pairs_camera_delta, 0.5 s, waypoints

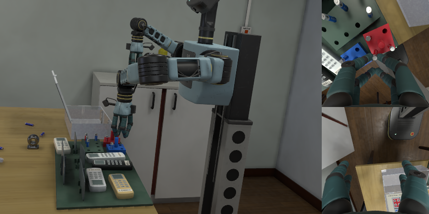R -134 -201 1919, -10 97 23, 19 24 -95, 112, tips 19 -66 131, 19 66 131, -19 66 131, -19 -66 131. L -157 106 1492, -10 97 23, 32 -19 93, 5, tips 19 10 131, 19 -11 132, -19 -6 130, -19 6 130. Base. Camera 525, 10 -97 -23

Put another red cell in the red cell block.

R: position x=+0 y=+0 z=+0 rotation rx=+0.0 ry=+0.0 rz=+0.1 thumb thumb_x=+0 thumb_y=+0 thumb_z=+0 index index_x=+0 index_y=+0 index_z=+0 ring ring_x=+0 ring_y=+0 ring_z=+0 | L: position x=-1 y=+14 z=+3 grip=-5 thumb thumb_x=+0 thumb_y=-10 thumb_z=-4 index index_x=+0 index_y=+16 index_z=-7 middle middle_x=+0 middle_y=+11 middle_z=-5 ring ring_x=+0 ring_y=-10 ring_z=-5
